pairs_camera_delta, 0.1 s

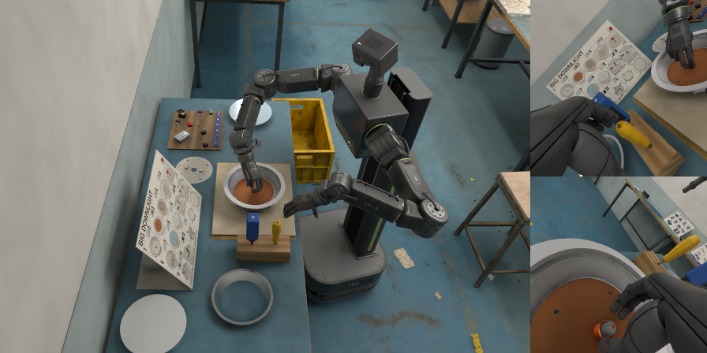R -41 37 1791, -5 70 71, 52 63 -58, 30, tips 12 18 104, 20 60 105, 5 60 106, -9 34 52, -18 33 47. L 121 121 1492, -5 67 74, 99 15 -7, 81, tips 13 10 103, 18 -89 104, 3 -90 105, -11 -90 102, -24 -88 86. Base. Camera 1410, 5 -68 -74

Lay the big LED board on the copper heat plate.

R: position x=+0 y=-2 z=-3 thumb thumb_x=+0 thumb_y=+0 thumb_z=+0 index index_x=+0 index_y=+0 index_z=+0 middle middle_x=+0 middle_y=+0 middle_z=+0 ring ring_x=+0 ring_y=+0 ring_z=+2 little little_x=+0 little_y=+0 little_z=+1 | L: position x=+0 y=+0 z=+0 | base forward=+0 left=+0 turn_left=+0.0
